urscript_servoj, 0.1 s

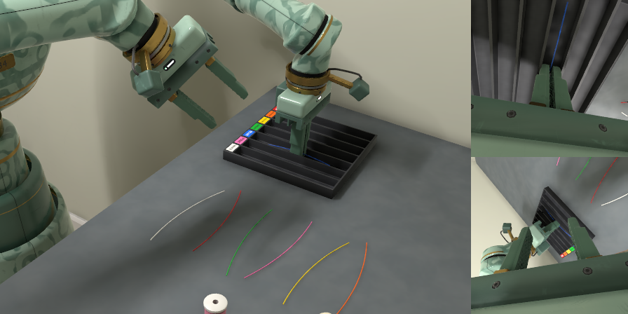R joints 81 15 -88 93 -146 58 -70, 546 97 174, 44 55 -70, -44 -55 -71, 50. L joints 56 30 -49 67 87 -109 67, 563 282 20, 0 0 -100, 14 -99 0, 3. Torso joints 321. Camera 1014 -480 579, -51 66 -55, 78 63 4
servoj([1.4178, 0.2599, -1.5273, 1.6208, -2.5474, 1.0108, -1.2216]) # right
rq_move(139) # right
servoj([0.9813, 0.5218, -0.8593, 1.1647, 1.5162, -1.9058, 1.1764]) # left
rq_move(247) # left
set_torso([0.321])

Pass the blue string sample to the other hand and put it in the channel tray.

servoj([0.9911, 0.5341, -0.8578, 1.1920, 1.5435, -1.9387, 1.2044]) # left
rq_move(239) # left
